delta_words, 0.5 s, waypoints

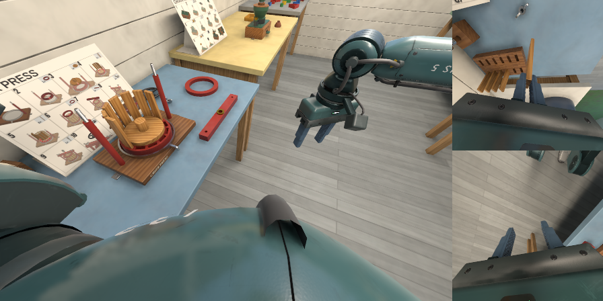R 219 321 299, 0 100 0, -97 0 -26, 54. L -486 266 139, -27 93 -26, 70 0 -72, 9. Base. Head 14 51. Camera 1220, 0 77 63, 100 0 0

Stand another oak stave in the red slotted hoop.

R right 0 L right 137 away 122 cw 24 tipleft 1 close 9 B500500500 E500500
